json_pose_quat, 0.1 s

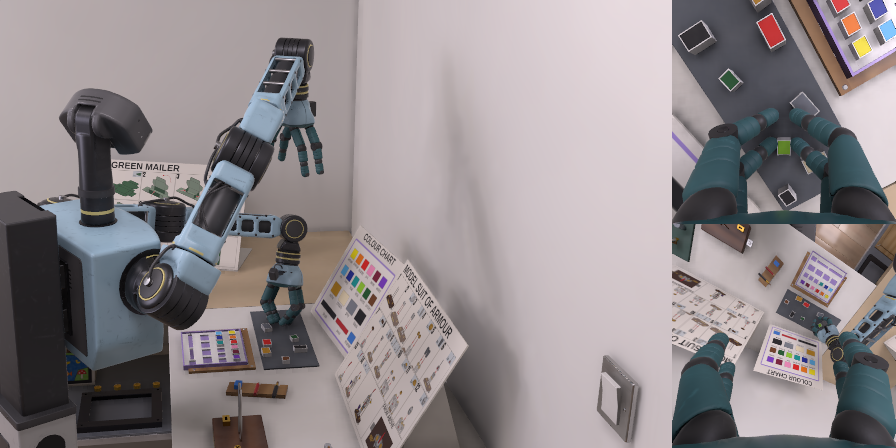R 473 -33 464, 0 0 -100, 0 100 0, 112, tips 19 -66 131, 19 66 131, -19 66 131, -19 -66 131. L 567 139 26, -25 -15 -96, -51 86 0, 10, tips 19 13 131, 19 -13 131, -19 -15 132, -19 15 131. Base. Camera -627 -1516 931, 60 73 -31, 78 -63 2
{"right": {"position": [0.473, -0.033, 0.464], "rotation": [0.001, 0.000, -1.000, 0.001], "gripper": 0.112, "thumb": [0.019, -0.066, 0.131], "index": [0.019, 0.066, 0.131], "middle": [-0.019, 0.066, 0.131], "ring": [-0.019, -0.066, 0.131]}, "left": {"position": [0.567, 0.139, 0.026], "rotation": [0.143, 0.259, -0.955, 0.039], "gripper": 0.010, "thumb": [0.019, 0.013, 0.131], "index": [0.019, -0.013, 0.131], "middle": [-0.019, -0.015, 0.132], "ring": [-0.019, 0.015, 0.131]}, "base": [0.000, 0.000, 0.000]}

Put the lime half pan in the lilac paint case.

{"left": {"position": [0.554, 0.136, 0.055], "rotation": [0.150, 0.275, -0.949, 0.046], "gripper": 0.011, "index": [0.019, -0.014, 0.131], "middle": [-0.019, -0.013, 0.131], "ring": [-0.019, 0.013, 0.130]}}
